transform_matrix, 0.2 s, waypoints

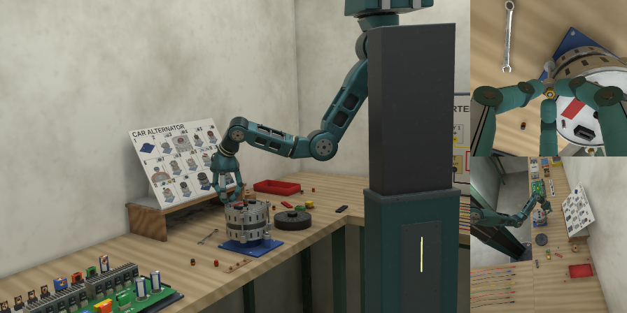R 194 474 148, 0 0 -100, -77 -64 0, 15, tips 0 -15 152, 14 8 152, -14 8 152. Base. Camera -1273 674 552, 97 -16 -18, -17 -98 -6
matrix: 0.638 -0.770 -0.004 0.194 -0.770 -0.638 0.001 0.474 -0.004 0.003 -1.000 0.148; gripper: 0.015; thumb: 0.000 -0.015 0.152; index: 0.014 0.008 0.152; middle: -0.014 0.008 0.152
base: 0.000 0.000 0.000

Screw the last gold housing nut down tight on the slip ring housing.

matrix: 0.638 -0.770 -0.005 0.194 -0.770 -0.638 0.001 0.475 -0.004 0.003 -1.000 0.157; thumb: 0.000 -0.016 0.152; index: 0.013 0.008 0.153; middle: -0.015 0.009 0.153
